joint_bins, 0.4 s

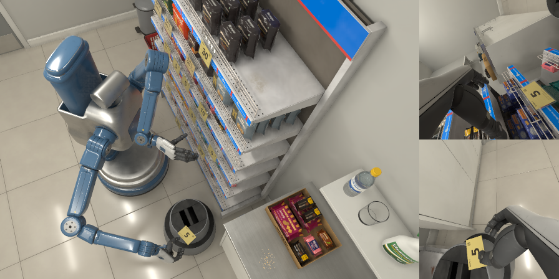R joints -4 69 -6 96 -102 48 -100, 677 -561 468, 29 75 -60, 53 -64 -55, 55, tips 22 27 177, 33 103 178, 9 103 178, -14 57 94, -31 56 84. L joints 151 -9 -116 127 63 -89 62, 572 -77 922, 73 65 -20, -67 74 -5, 136, tips 21 16 175, 30 -148 177, 6 -149 178, -18 -150 173, -40 -147 146. Torso joints 15. Camera 881 -805 2550, -12 44 -89, 94 33 4

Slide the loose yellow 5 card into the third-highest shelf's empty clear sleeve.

140 120 126 102 163 149 120 50 128 138 128 128 121 128 128 120 128 128 128 128 128 128 128 128 128 128 128 128 128 128 255 128 128 128 128 128 128 128 128 128 128 128 128 128 128 128 128
